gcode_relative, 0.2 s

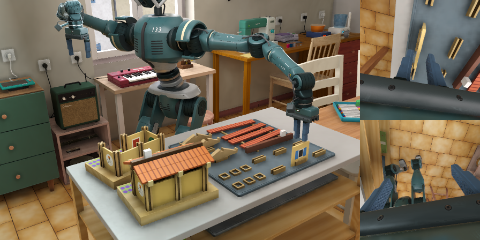R 350 -225 356, 0 0 -100, 0 -100 0, 110. L 207 792 119, 2 4 -100, -37 -93 -5, 25. Base. Camera 1479 1191 718, -74 -55 -38, -59 81 -4

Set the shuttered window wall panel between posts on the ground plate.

T2 G91 G1 X0.0 Y0.2 Z-1.6
